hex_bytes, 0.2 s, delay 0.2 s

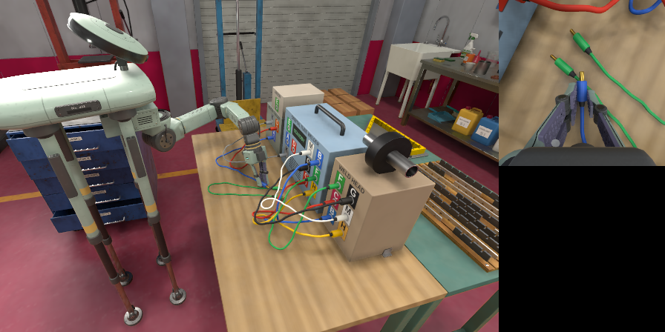R 56 701 895, 24 92 -31, -79 0 -62, 17. Base. Camera 1549, 0 57 82, 100 0 0

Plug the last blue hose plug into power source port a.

7EA6F16A98EE79F5ACFFD800800800
